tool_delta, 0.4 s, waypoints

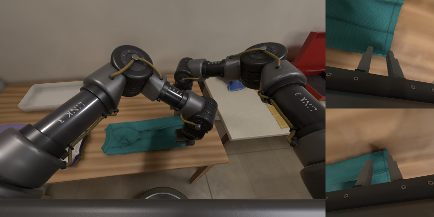R 92 600 430, 1 100 0, 99 -1 11, 31. L 105 599 274, -2 98 20, 99 0 12, 31. Base. Head 0 52. Camera 647, 0 79 61, 100 0 0

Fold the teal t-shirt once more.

R495498527501501501500 L497501525500501501499 B500500500 E500500
